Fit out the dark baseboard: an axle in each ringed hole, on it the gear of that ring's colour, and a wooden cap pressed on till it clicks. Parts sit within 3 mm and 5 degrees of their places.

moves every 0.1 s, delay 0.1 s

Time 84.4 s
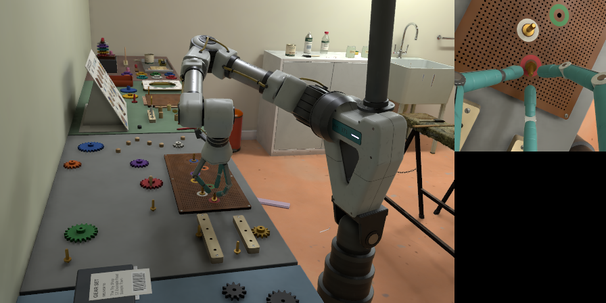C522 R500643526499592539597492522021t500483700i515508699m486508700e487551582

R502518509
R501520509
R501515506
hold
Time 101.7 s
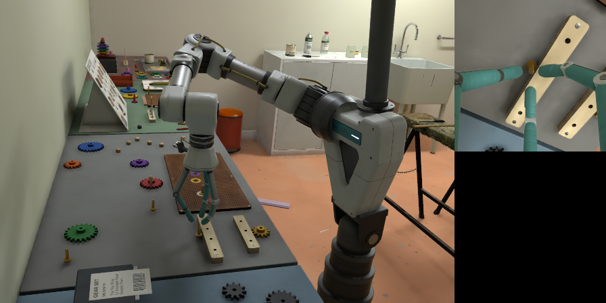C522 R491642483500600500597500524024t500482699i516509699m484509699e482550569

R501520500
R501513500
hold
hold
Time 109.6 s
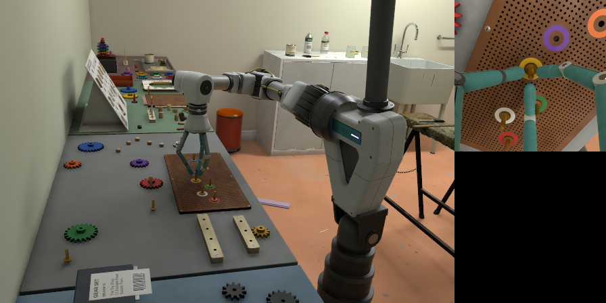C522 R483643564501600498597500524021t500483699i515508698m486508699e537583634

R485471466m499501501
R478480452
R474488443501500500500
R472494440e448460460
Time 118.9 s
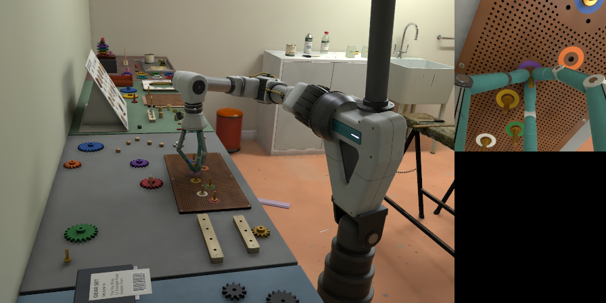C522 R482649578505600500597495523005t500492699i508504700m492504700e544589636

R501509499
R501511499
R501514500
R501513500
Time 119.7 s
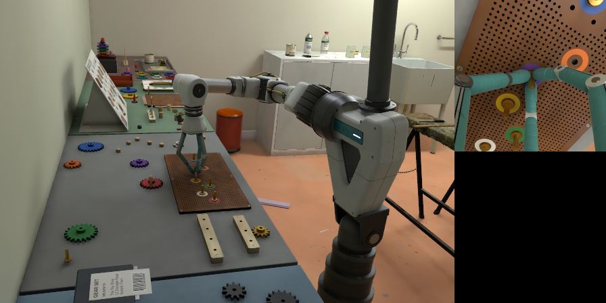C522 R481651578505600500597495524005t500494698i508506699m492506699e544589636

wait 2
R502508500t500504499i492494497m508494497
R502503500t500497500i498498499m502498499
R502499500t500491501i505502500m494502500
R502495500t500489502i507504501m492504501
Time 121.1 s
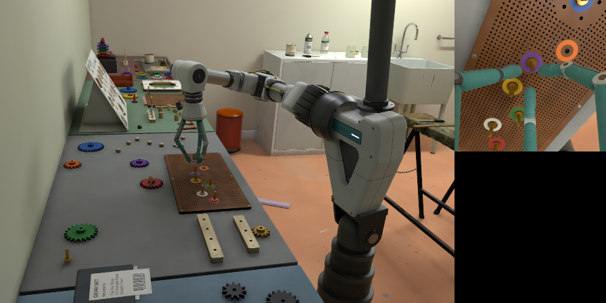C522 R480636575505600500597495523025t500481700i516509700m484509700e537583634

R474484441500500501500
R472492436
R472496435e449466463
R472498435e450468459
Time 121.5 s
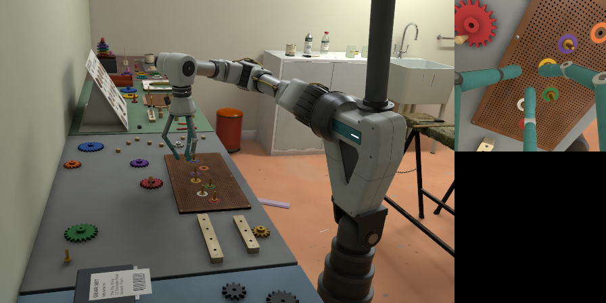C522 R472631559505600500597495524025t500481700i516509700m484509700e523573627

R472499435e453469455
R472499435499500502500
R471499435
R471499435
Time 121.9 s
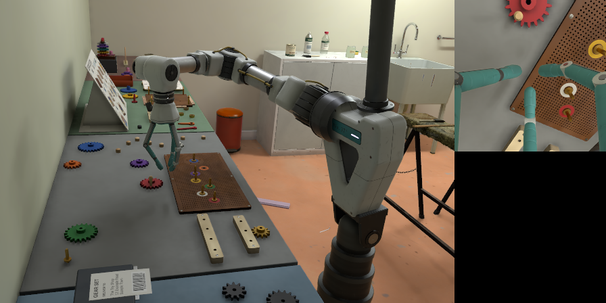C522 R460631535504600500597496524025t500481700i516509700m484509700e501560608

R472499435
R472499435500500502500
R472499435e470489440
R472499435
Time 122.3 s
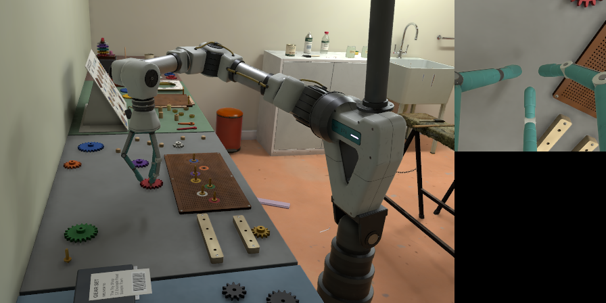C522 R450631516504600500597496524025t500481700i516509700m484509700e491557593

R472499435
R472499435499500502500
R471499435
R472499436
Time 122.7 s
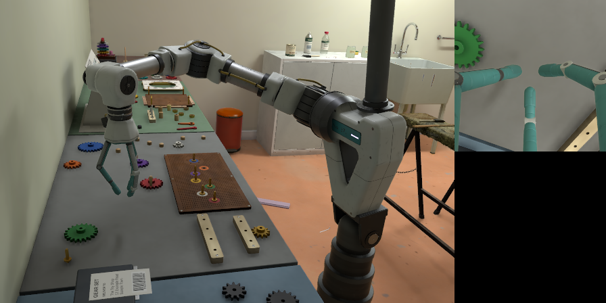C522 R438631491503600501597497524025t500481700i516509700m484509700e480554565

R472498435
R472499435
R472502435500500502500
R473506438
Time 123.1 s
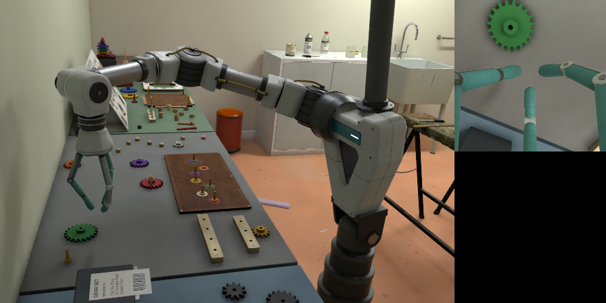C522 R427631470502600500597498524025t500481700i516509700m484509700e477557539

R477513445
R481519455499500502500
R488523472
R494521486
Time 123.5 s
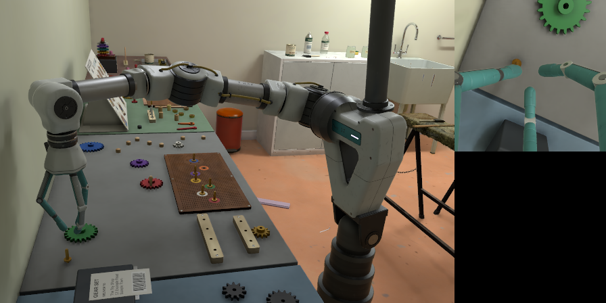C522 R419636452502600500597498524025t500481700i516509700m484509700e479565516

R498514496500500502500
hold
hold
hold
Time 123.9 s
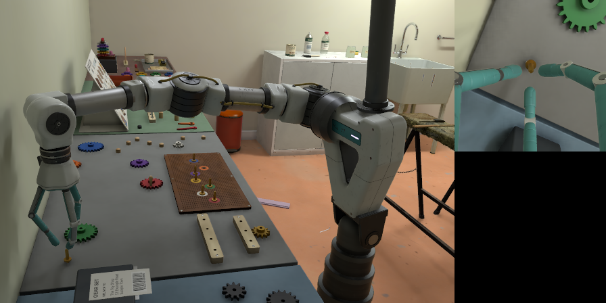C522 R417641450500600500597500524025t500481700i516509700m484509700e480568514

hold
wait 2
R503499500
R503499501
hold
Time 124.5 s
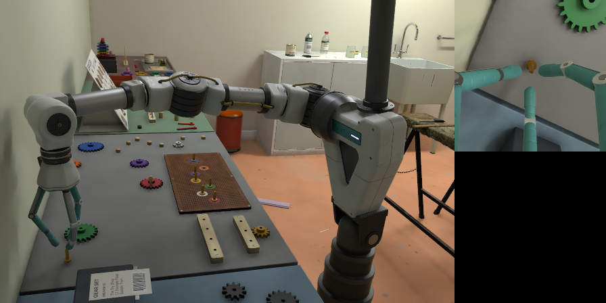C522 R417641450500600500597500524025t500481700i516509700m484509700e479567515

hold
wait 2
R503505500
R503512500
R502519501
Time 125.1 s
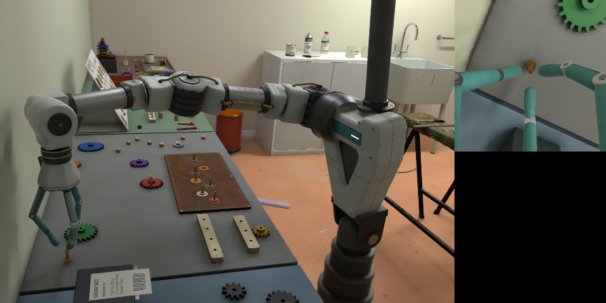C522 R417642450500600500597500524025t500481700i516509700m484509700e479568516

R501522500
R501519500
R502515500
R502509500
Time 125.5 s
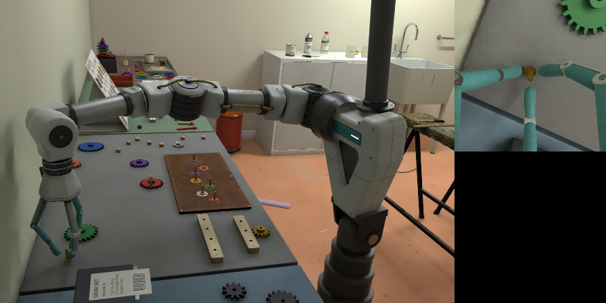C522 R417649450500600500597500524025t500481700i516509700m484509700e479572516

hold
hold
hold
Rt500503500i497498500m503499500
Rt500506500i495497500m505498500
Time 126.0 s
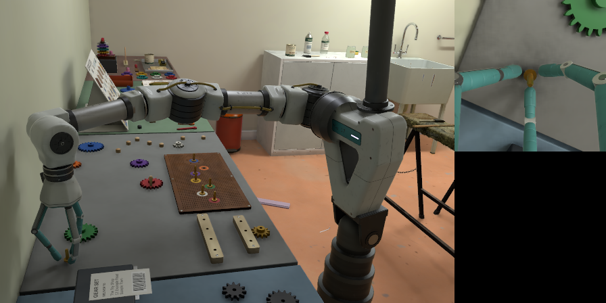C522 R417651450500600500597500524025t500481700i516509700m484509700e479572516

Rm505498500
Rt500506500i495497500m505497500
Rt500506500i495497500m504497500
Rt500506500i495497500m504497500
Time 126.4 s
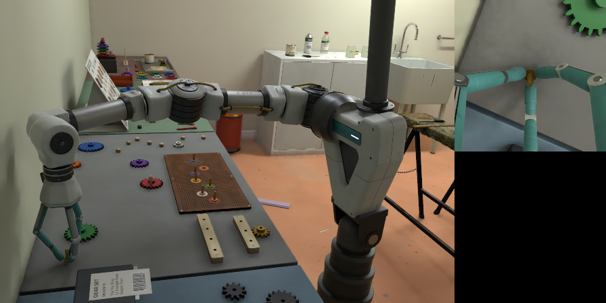C522 R417651450500600500597500524010t500489700i510505700m490506700e479572516

Rt500506500i495497500m505497500
Rt500501500i499500500m501500500
Rt500505498i493496497m506497497
Rt500508496i489493495m510494495
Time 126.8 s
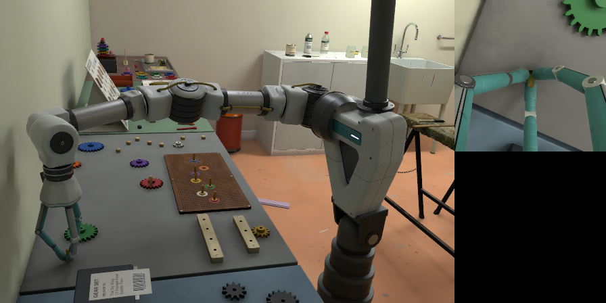C522 R417651450500600500597500524005t500492700i508505701m492505700e479572516

hold
R502498500
R502496500t500505498i492495496m507496497
R502492500
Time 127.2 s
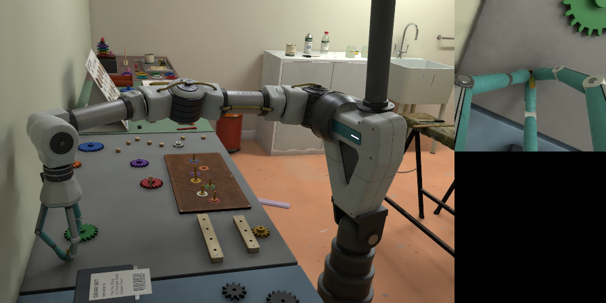C522 R417651450500600500597500524004t500493699i508505700m492505700e479572516

R502487500
R502479500
R502472501
R505465506
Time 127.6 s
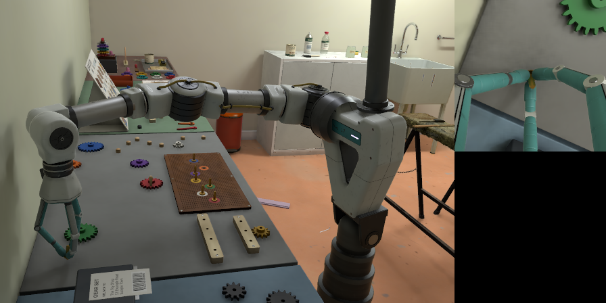C522 R417647450500600500597500524005t500493699i508505700m492505700e479569516

R508460513
R516463530e493471543
R523470546e492470564
R529481560500500499500
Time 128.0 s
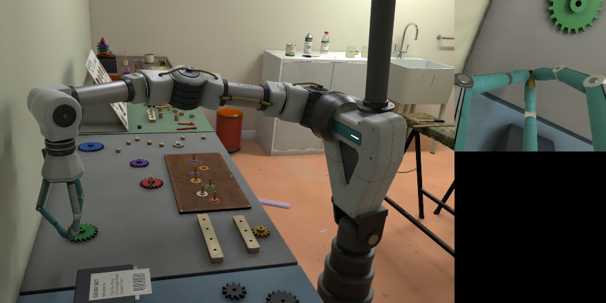C522 R420635456499600500597501524005t500493699i508505700m492505700e478560529

R532489565
R533495565t500506498m508495497
R533498565t500507498i491494496m509494496
R533499565i490494496m510494496
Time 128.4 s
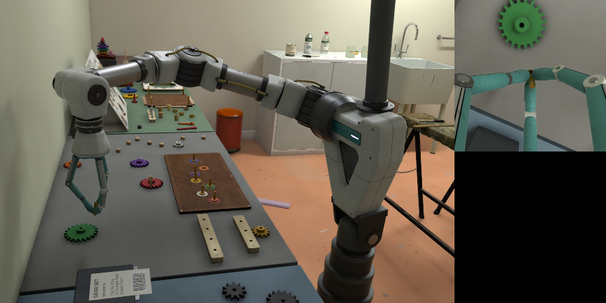C522 R429631474499600500597501524005t500493699i508505700m492505700e478555550

R533499565501500498500
R533499565
R532498565e523503565
R532499565
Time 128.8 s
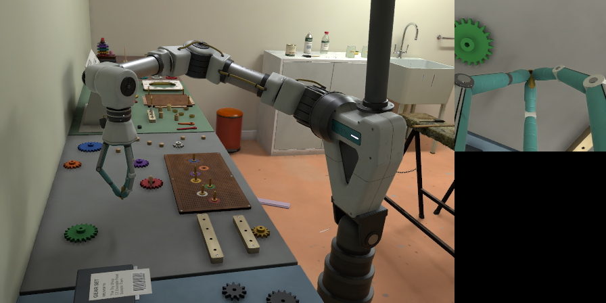C522 R441631496500600500597500524005t500493699i508505700m492505700e483554575

R532498565
R532499564t500506498i491495497m508495497
R532499564t500505498i492496497m507496497
R532499565i492495497
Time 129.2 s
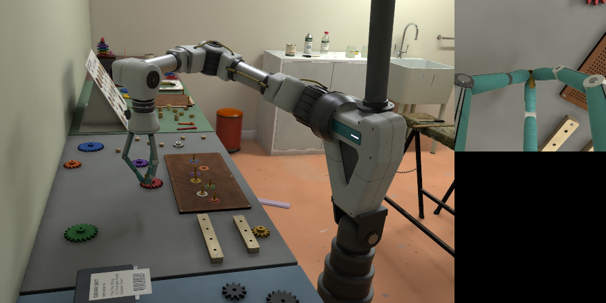C522 R452631518501600500597500524005t500493699i508505700m492505700e494557597

R533499565501500498500
R532498565
R532499564
R532498564
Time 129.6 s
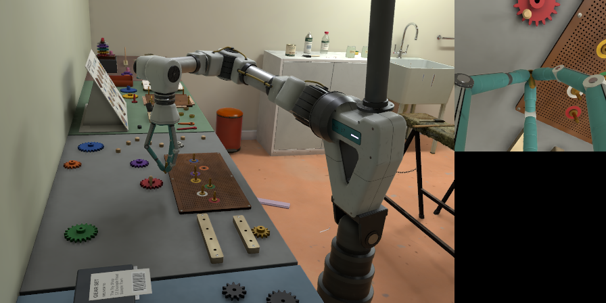C522 R464631543502600500597498524005t500493699i508505700m492505700e513567620

R533499565
R532499565
R532500565m508495497
R532502564501500499500t500506498i491494496m509495496e560543525
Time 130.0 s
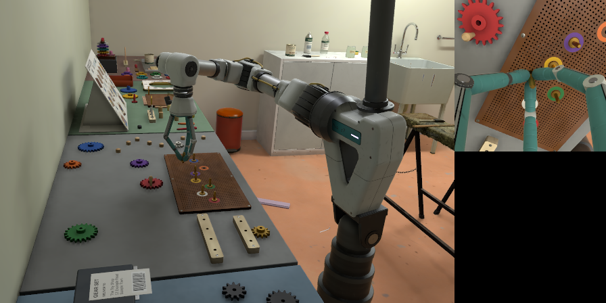C522 R475631565502600500597498524005t500493699i508505700m492505700e533580632

R531506562i491495497m508495497e558539519
R527514554t500505499i492496497m507496498e556530515
R522521544501500499500t500506498i491495496m508495497e551515512
R515524529t500505499i492495497m507496497e539500509
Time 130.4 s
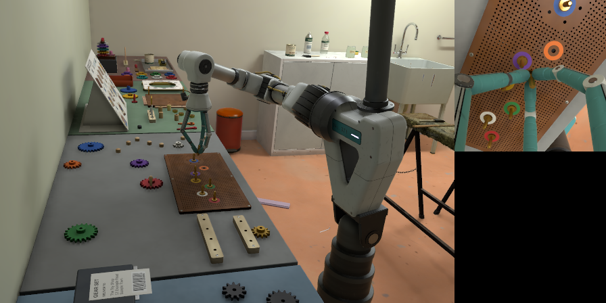C522 R486635585502600500597498524005t500493699i508505700m492505700e552591637

R509522515e524494505
R504514505e512493503
Rt500505498
hold
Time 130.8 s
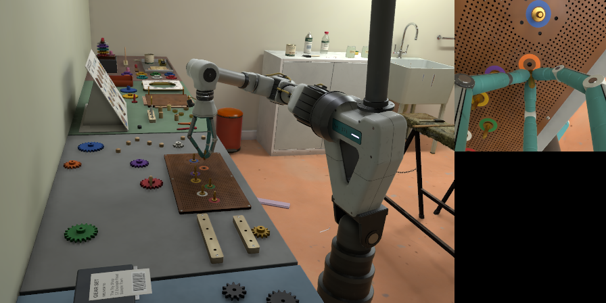C522 R489642591503600501597497524005t500493700i508505700m492505700e559589639

hold
hold
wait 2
R500499498
hold
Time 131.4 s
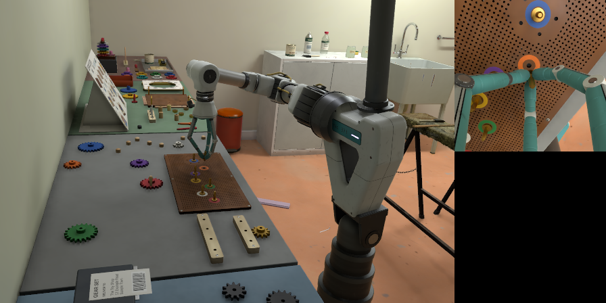C522 R489642591503600501597497524005t500493699i508505700m492505700e559589639

hold
hold
hold
R500503500500500499500
R500507501501500497500
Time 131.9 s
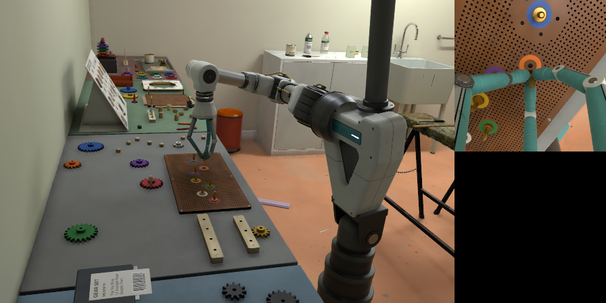C522 R488642590503600501597497524005t500493699i508505700m492505700e558589638

R500511501
R501513500
R501512500
R502510500
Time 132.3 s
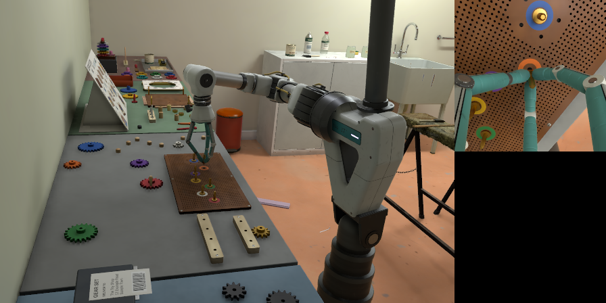C522 R488647591506600502597494524005t500493699i508505700m492505700e557588638

R501507499
R501506499
R501506499
R501507499
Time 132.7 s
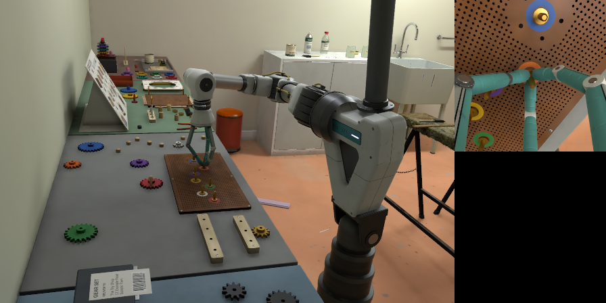C522 R488649591506600502597494524005t500493699i508505700m492505700e558588638

R501509499
R501512500t500505498m508495497
R501514500t500506498i491494496m509494496
R501512500i490493496m510494496
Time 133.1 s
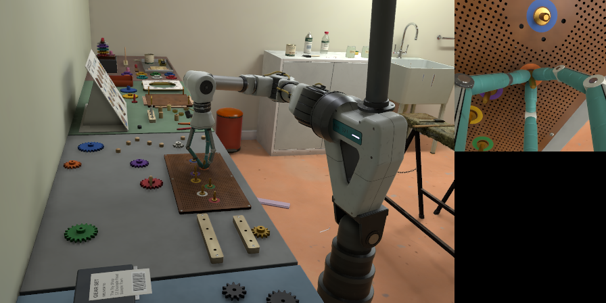C522 R488651591506600502597494524005t500494699i508505699m492506699e558587639

R501512500
R501513500
hold
hold
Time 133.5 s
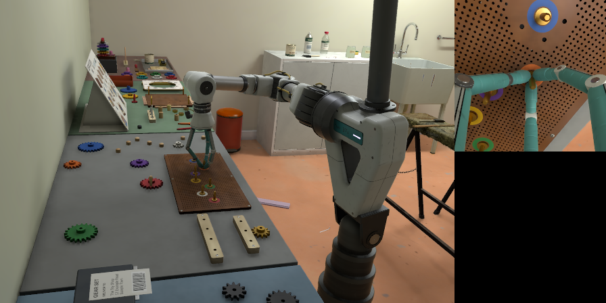C522 R488651591505600502597494524005t500494698i508506699m492506699e558587639

hold
R501508500t500504499i492494497m508494497e504505500
R501503500t500495500i500499499m500499499e503506500
R501499500t500486501i509504500m491504500
R501495500t500483502i512506501m488506501
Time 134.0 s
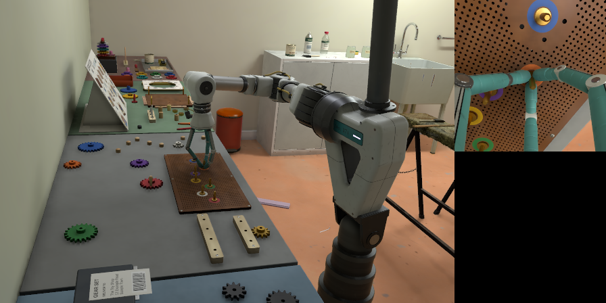C522 R488651591506600502597494524006t500492698i508506698m491506698e558589638

R502488500t500487502i512506502m487506502
R502482499t500491501i505503501m495503501
R502475499t500499500m499500500
R501469498
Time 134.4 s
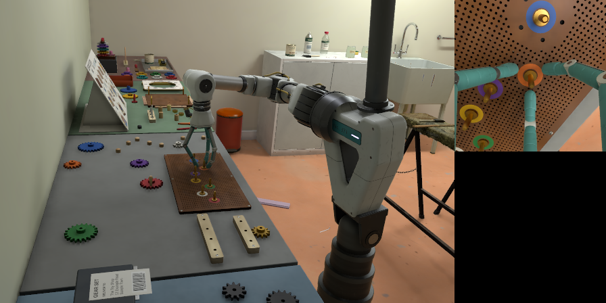C522 R488649591506600502597494524036t500475700i520512700m479512700e558588638

R498464493e488490499
R493461485
R484466470500500500500
R475474457
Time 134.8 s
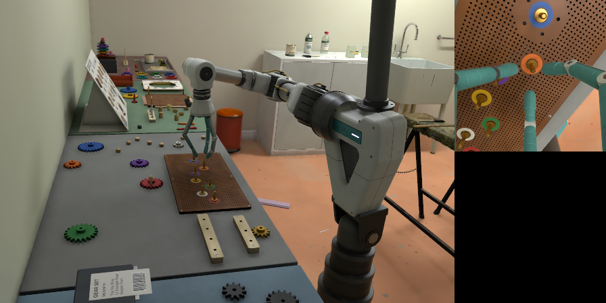C522 R486636588505600501597494524035t500476700i520512700m479512699e551584637

R469484447500500501500
R466491443
R466495441
R466498441
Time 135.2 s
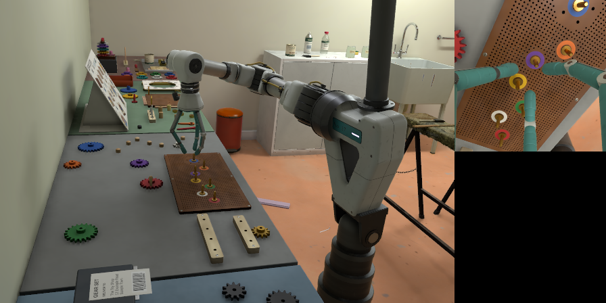C522 R477631574505600502597495524035t500476700i520512700m479512699e535579633

R466499441499500501500
R467499441
R466499441499500502500e452485461
R466499441
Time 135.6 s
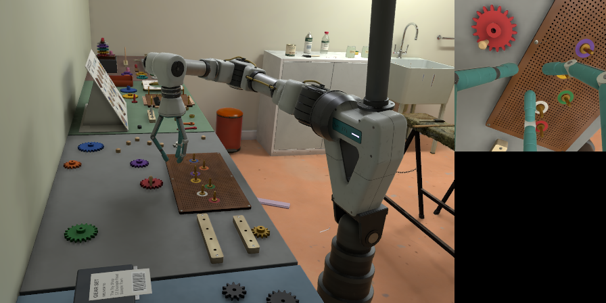C522 R463631552505600501597495524035t500476700i520512700m479512699e511572619

R466499442
R466498442499500502500
R466498442
R466498441
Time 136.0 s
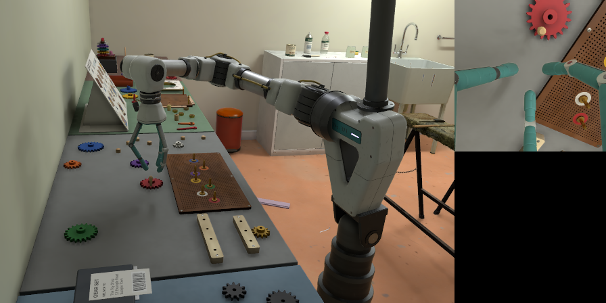C522 R452631535504600501597496524035t500476700i520512700m479512699e499568607

R466499441500500502500e467492445
R466499441e471492444
R466499442
R466498442499500502500
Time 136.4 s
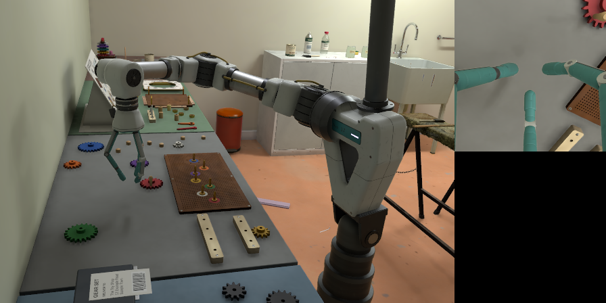C522 R437631514503600501597497524035t500476700i520512700m479512699e484565583

R466500442
R466502442499500502500
R468509443
R470516447
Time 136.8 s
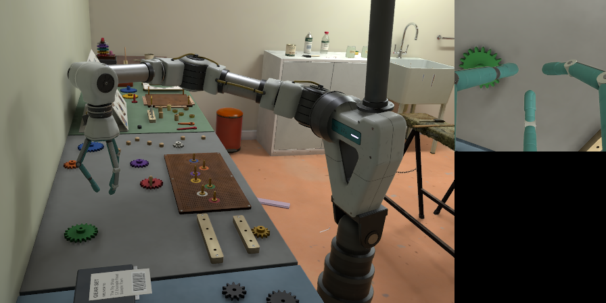C522 R424632494502600500597498524035t500476700i520512700m479512699e477565561

R476525457500500502500
R483532470
R491531484
R497525493499500502500
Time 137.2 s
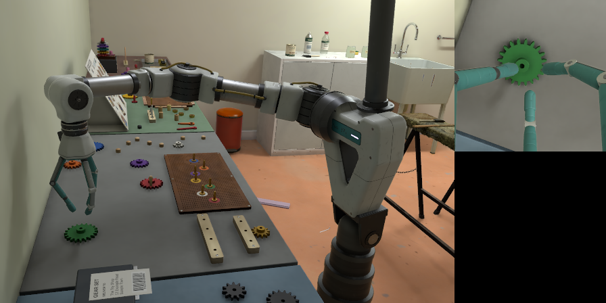C522 R416639481502600501597498524035t500476700i520512700m479512699e475568548

R500514498
hold
hold
hold
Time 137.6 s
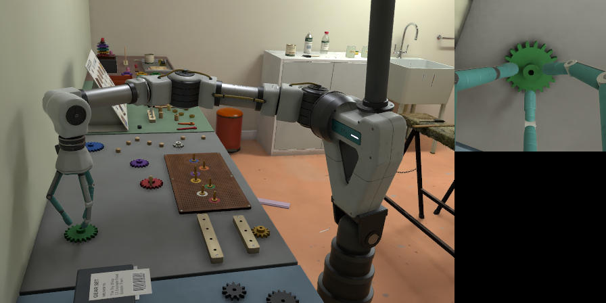C522 R415646480500600500597500524035t500476700i520512700m479512699e475572546

R502499500
hold
R502502500
R502508500
R503513500
R503515500
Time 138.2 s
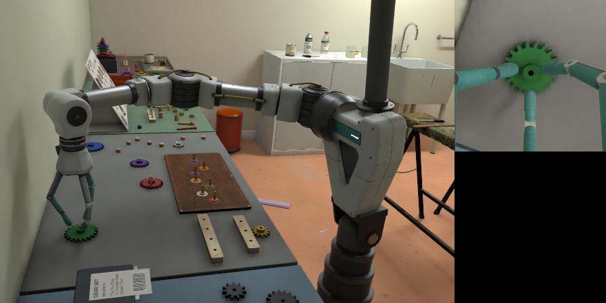C522 R415647480500600500597500524035t500476700i520512700m479512699e475572547

R502511500
hold
hold
hold
